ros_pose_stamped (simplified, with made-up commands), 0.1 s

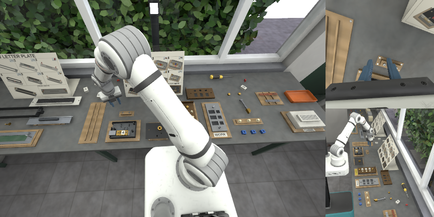R 473 410 87, 3 0 -100, 38 -93 1, 33. Base. Camera -6 145 742, 54 -4 -84, -7 -100 0
pose: {position: {x: 0.4730, y: 0.4099, z: 0.0868}, orientation: {x: 0.981, y: 0.193, z: 0.014, w: 0.003}}
gripper: {position: 0.0332}
base: {forward: 0.0000, left: 0.0000, turn_left: 0.000}

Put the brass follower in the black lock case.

pose: {position: {x: 0.5253, y: 0.4205, z: 0.0863}, orientation: {x: 0.999, y: 0.023, z: 0.036, w: 0.011}}
base: {forward: 0.0001, left: 0.0000, turn_left: 0.000}
